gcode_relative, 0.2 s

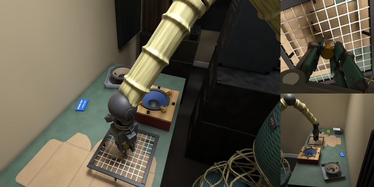R 653 204 87, 0 -1 -100, -49 -87 1, 24. Camera 487 486 644, 28 -70 -65, -92 -39 2

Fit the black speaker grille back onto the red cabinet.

G91 G1 X0.1 Y-0.3 Z36.2 A0.0 B0.0 C0.0 S0.0
